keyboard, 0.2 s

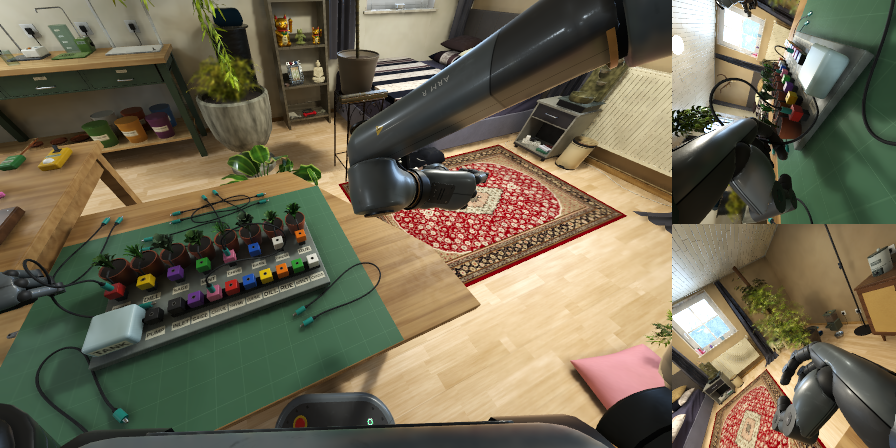R 233 262 378, 41 35 84, 90 1 -44, 5, tips 17 31 107, 25 62 109, 6 44 75, -13 40 66. L -613 447 211, -20 82 53, -83 14 -54, 9, tips 17 -28 108, 26 -64 109, 6 -43 75, -13 -40 66. Base. Head -1 47. Camera 526, 0 74 68, 100 0 0

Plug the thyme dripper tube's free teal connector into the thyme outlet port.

R> x1 L> f1 s1 middle 0 -1 0
